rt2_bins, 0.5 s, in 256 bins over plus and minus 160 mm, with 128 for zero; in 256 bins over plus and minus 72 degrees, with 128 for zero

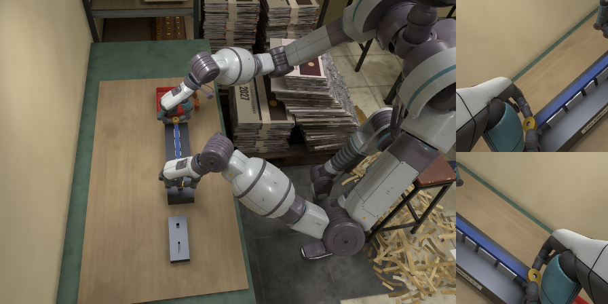R 763 -141 84, 1 2 -100, 100 10 1, 9, tips 24 36 133, 26 78 134, 9 54 84. L 770 151 85, 1 2 -100, -98 21 -1, 9, tips 24 -37 133, 27 -78 134, 9 -54 84. Camera 774 794 1126, -14 -59 -80, -99 16 6

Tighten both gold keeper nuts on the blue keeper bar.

0 126 127 128 128 129 54 255 127 117 133 126 139 132 128 128 128 129 127 128 128 128 55 255 127 140 133 126 117 134 128 128 128
